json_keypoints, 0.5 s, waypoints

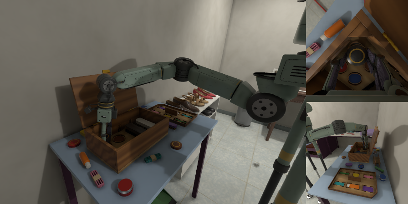R 737 368 70, 7 8 -99, 75 -66 0, 55. Base. Camera 218 643 456, 61 -70 -36, -75 -66 3
{"arm": {"points": [729.1, 358.4, 189.2, 708.9, 393.1, 70.0, 765.2, 343.3, 69.7]}, "base": [0.0, 0.0, 0.000]}

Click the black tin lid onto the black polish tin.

{"arm": {"points": [726.8, 358.5, 157.6, 710.5, 390.1, 38.2, 760.9, 346.4, 38.4]}}
